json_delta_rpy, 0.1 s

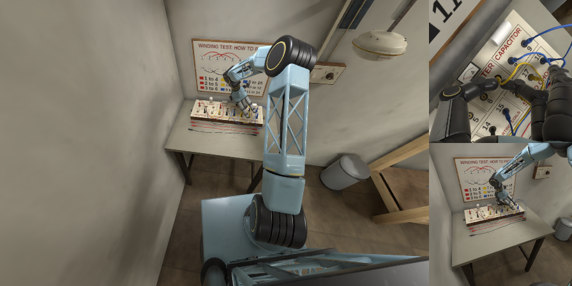R 841 -115 68, 0 -39 -92, -93 -34 14, 2, tips 0 -16 158, 30 103 172, 0 9 160, -30 107 171. Base. Camera 12 195 786, 58 -7 -81, -12 -99 0

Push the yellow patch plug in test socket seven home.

{"arm": {"position": {"x": -0.3, "y": -0.6, "z": -1.9}, "grip": 0.00}}
